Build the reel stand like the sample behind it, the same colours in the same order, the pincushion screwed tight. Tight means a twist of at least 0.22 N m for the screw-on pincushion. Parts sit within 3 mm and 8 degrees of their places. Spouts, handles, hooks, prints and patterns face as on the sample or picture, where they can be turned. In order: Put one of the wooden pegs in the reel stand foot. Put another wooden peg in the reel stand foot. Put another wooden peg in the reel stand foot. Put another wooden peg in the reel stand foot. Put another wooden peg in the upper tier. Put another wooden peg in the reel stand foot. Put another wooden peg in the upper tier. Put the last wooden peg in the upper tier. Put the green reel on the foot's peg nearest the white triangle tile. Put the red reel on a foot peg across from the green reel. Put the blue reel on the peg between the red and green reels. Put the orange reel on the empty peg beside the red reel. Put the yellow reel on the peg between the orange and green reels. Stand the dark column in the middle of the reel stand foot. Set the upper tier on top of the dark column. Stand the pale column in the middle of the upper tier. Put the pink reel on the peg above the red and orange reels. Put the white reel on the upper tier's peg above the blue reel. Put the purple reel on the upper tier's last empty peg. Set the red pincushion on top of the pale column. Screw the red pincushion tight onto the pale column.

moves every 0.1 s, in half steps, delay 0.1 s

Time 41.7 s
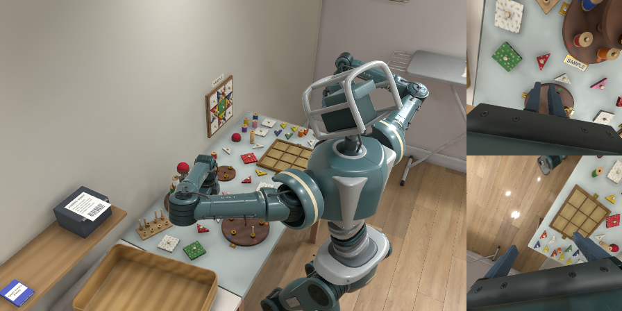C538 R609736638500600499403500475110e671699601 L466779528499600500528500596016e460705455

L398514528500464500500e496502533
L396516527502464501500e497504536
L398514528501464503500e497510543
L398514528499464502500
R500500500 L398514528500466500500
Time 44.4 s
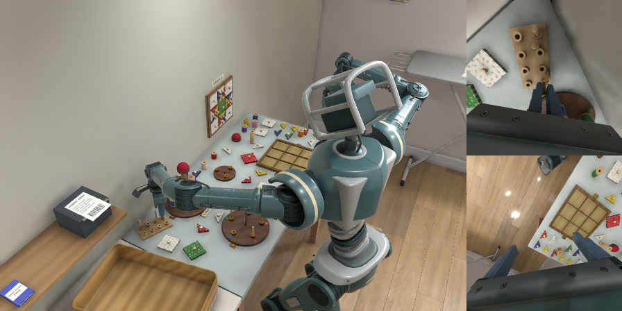C538 R609736638500600499403500475110e671699601 L421797540499600499474501596007e460717481

hold
hold
L500486500
L500468500
L500444500
L503426499
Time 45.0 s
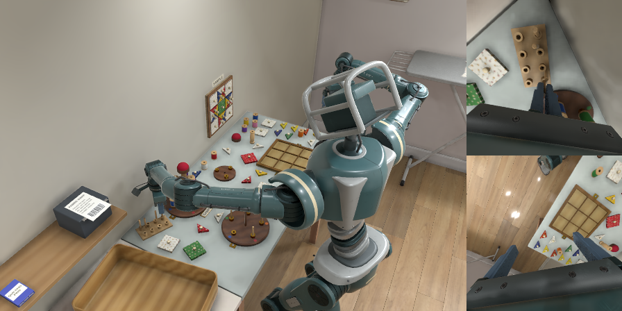C538 R609736638500600499403500475110e671699601 L421794540499600499474501596005e460715480

L510410499
L524406499
L554428496e500454462
L584462493e499468460
L602490495
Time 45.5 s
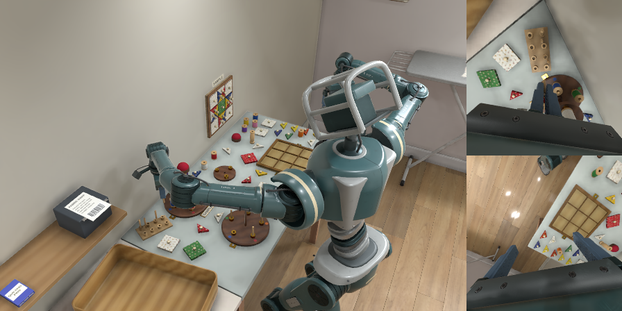C538 R609736638500600499403500475110e671699601 L427772539499600499474500596005e459705473

L608508501
L603516517
L596518538
L580518564
L566520583
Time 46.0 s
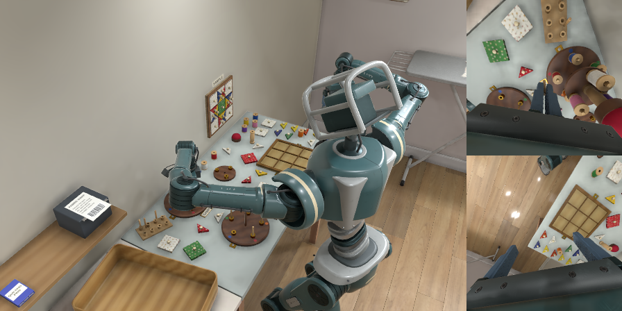C538 R609736638500600499403500475110e671699601 L456774545499600499474500596005e459703474

L554518592e517500598
L549518596
L545516598
L546516597
L545518598
